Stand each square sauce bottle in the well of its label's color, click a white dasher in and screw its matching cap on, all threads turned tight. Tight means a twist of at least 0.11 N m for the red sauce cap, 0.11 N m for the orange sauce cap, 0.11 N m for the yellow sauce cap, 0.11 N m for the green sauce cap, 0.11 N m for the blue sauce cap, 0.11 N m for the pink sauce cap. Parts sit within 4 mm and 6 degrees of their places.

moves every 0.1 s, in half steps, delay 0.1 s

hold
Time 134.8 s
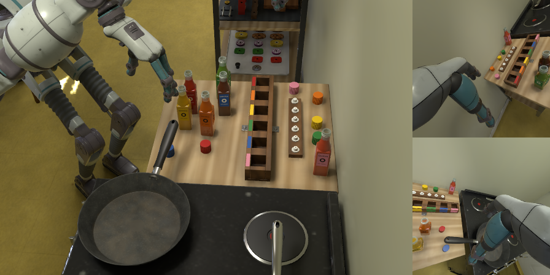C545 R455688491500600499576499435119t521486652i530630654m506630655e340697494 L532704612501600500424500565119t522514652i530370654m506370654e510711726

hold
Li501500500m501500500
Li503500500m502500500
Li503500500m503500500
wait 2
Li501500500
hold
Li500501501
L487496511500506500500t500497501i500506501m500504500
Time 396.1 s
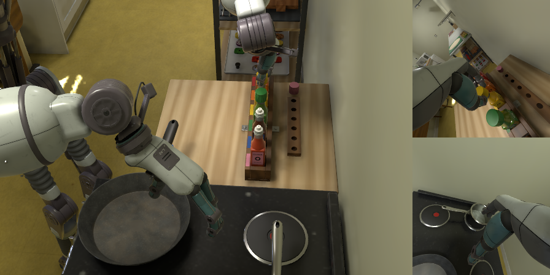C545 R480688394500600500584499445119t521486652i530630654m506630655e344646392 L529723536491599505466501406022t521464653i534422654m508421654e495628608

L496506501499616502500
L496506501498618499500e478486600
L496504501496618499500
L495504503498618501500e465506625
L495506505498614501500
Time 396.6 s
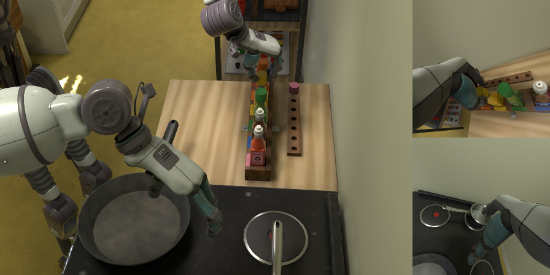C545 R480688394501600500584499445119t521486652i530630654m506630655e344646392 L528723536499599511402501480022t521464653i534422654m508421654e490624630

L497504505496610501500e457518615
L498504506496596501500
L499504504496580501500
L499506504498572501500e477506546
L499506504498566501500
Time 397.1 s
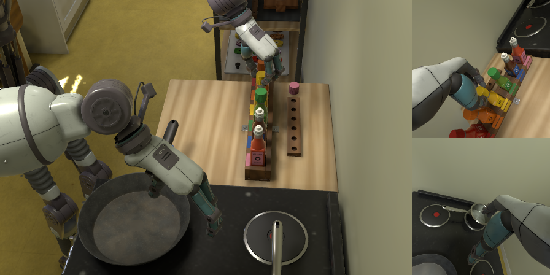C545 R480688394500600500584499445119t521486652i530630654m506630655e344647391 L528723536508599508424500565022t521464653i534422654m508421654e481627654

L501504504498556501500
L503504505498550501500
L503504503498548501500e498516508
L503504503499548502500e498536514
L501504502499548502500e501554513
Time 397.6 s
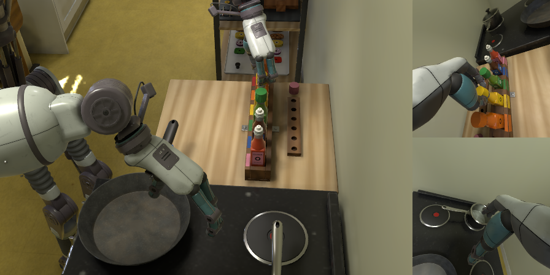C545 R480688394501600500584499445119t521486652i530630654m506630655e344647391 L528723536511599503467501594022t521464653i534422654m508421654e479627659

L501506502499552502500e504560507
L501506502499554502500e509560498
L501504502499556502500
L503504503499558502500
L503506503499568502500
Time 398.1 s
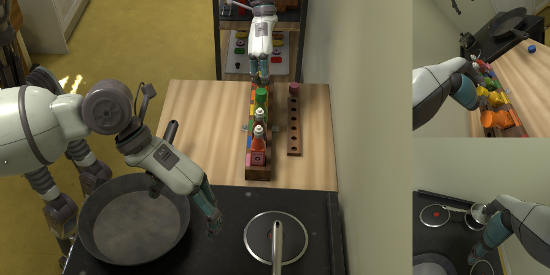C545 R480688394500600500584499445119t521486652i530630654m506630655e344647391 L528723537510599498513501599022t521464653i534422654m508421654e480641660

L503506503499578502500e529516444
L504506501500590500500
L504506499502604501500e543508402
L504506499501606502500
L505504497501594502500e535504400
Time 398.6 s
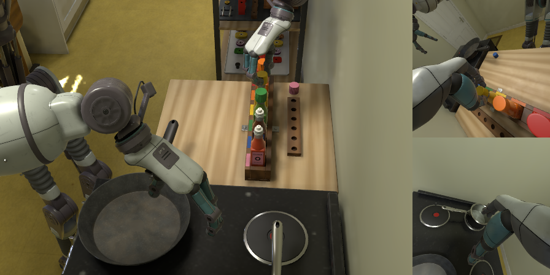C545 R480688394500600499584499445119t521486652i530630654m506630655e344646392 L528723537507599491577501563022t521464653i534422654m508421654e488645644

L502504499502568501500
L502504501504534501500
hold
L501504502502502499500
hold
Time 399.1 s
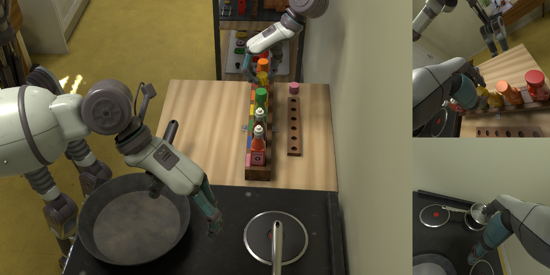C545 R480688394500600500584499445119t521486652i530630654m506630655e344646392 L529723537500599489598502518022t521464653i534422654m508421654e493646629

hold
L500502500t500492498i499504499m500504498
L500500500t500499500i500501500m500501500
Lt500501500i500499500m500499500
hold
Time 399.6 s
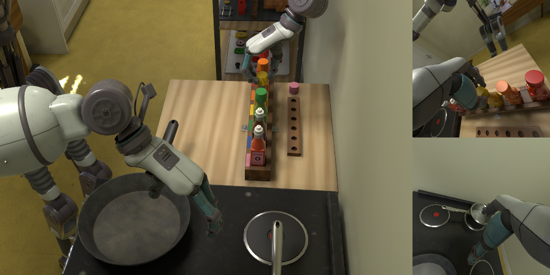C545 R480688394500600500584499445119t521486652i530630654m506630655e344646392 L529723537501599490598501518024t521465653i534421654m508420654e493645629

Li500499500m500499500
L502500501500496500500t500501500i500499500m500499500
L500498500502470501500t500504500i500495500m500495500
L498496499502440501500t500506500i500493500m500494500e483494556
L498492501502412501500t500504500m501495500
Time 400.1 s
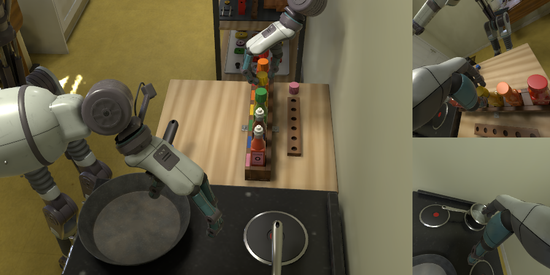C545 R480688394500600500584499445119t521486652i530630654m506630655e343646392 L529723537502600491595501532031t521468653i534417654m508416654e493645631

L497486503501396502500m501498500e463484600
L497488503499396502500e460484595
L496490499499406502500i500501500e462484581
L499492496498416501500e463484569
L499498498498426501500e472486551
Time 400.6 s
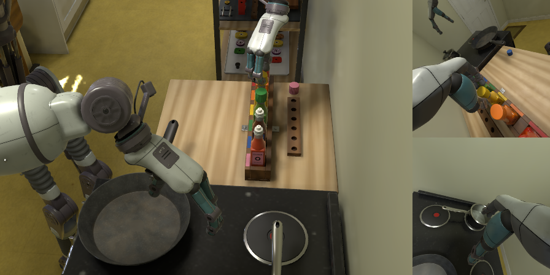C545 R480687394501600499584499445119t521486652i530630654m506630655e344646391 L528720537506600498537500593038t521471653i534413655m509413654e484641653

L498500499499434502500
L498500499500438500500
L501498498498440499500
L499498498498442499500
L496500499499444502500e493502511
